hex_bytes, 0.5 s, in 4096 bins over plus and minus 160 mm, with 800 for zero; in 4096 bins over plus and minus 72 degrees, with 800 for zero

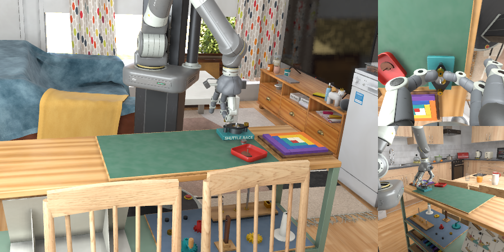R 177 570 1642, 0 100 0, -21 0 98, 10, tips 0 -18 158, 30 105 171, 0 15 160, -30 106 170. Base. Camera 1494, 2 35 94, 100 -6 0

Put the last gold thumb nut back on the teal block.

7FC7FD8168008057FAFFF800800800800800800800800800800800800800800800
